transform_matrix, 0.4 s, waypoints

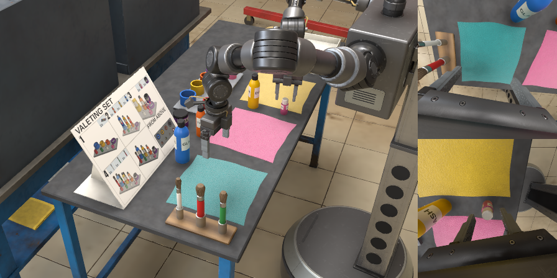R 374 -20 78, 0 0 -100, -94 -34 0, 55. L 387 501 187, 0 0 -100, 0 -100 0, 110. Base. Camera -203 1539 1110, 41 -69 -60, -86 -51 0
right matrix: 0.344 -0.939 0.002 0.374 -0.939 -0.344 -0.001 -0.020 0.001 -0.002 -1.000 0.078; gripper: 0.055
left matrix: 1.000 0.000 0.000 0.387 0.000 -1.000 0.000 0.501 0.000 0.000 -1.000 0.187; gripper: 0.110
base: 0.000 0.000 0.000

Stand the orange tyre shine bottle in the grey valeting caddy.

right matrix: 0.345 -0.939 0.003 0.374 -0.939 -0.345 0.000 -0.019 0.001 -0.002 -1.000 0.045
